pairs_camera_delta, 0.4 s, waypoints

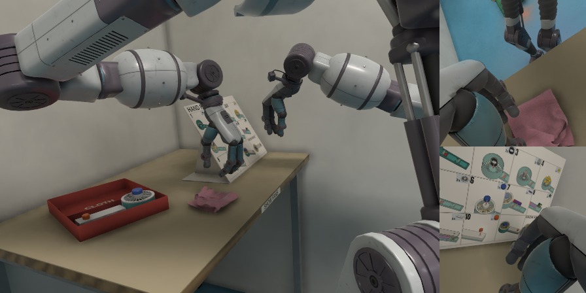R 192 -57 1124, 8 97 22, -38 -17 91, 32, tips 22 32 153, 30 84 155, 6 84 154. L -11 56 937, -25 89 38, -85 -39 35, 33, tips 21 -32 153, 30 -85 154, 6 -85 154. Base. Camera 358, -8 -97 -21

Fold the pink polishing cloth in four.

R: position x=+0 y=+0 z=+0 thumb thumb_x=+0 thumb_y=+0 thumb_z=+0 index index_x=+0 index_y=+0 index_z=+0 middle middle_x=+0 middle_y=+0 middle_z=+0 | L: position x=-25 y=+57 z=+1 rotation rx=-10.0 ry=+5.1 rz=-18.9 grip=+1 thumb thumb_x=+0 thumb_y=+0 thumb_z=+0 middle middle_x=+0 middle_y=+0 middle_z=+0 | base forward=+0 left=+0 turn_left=+0.0
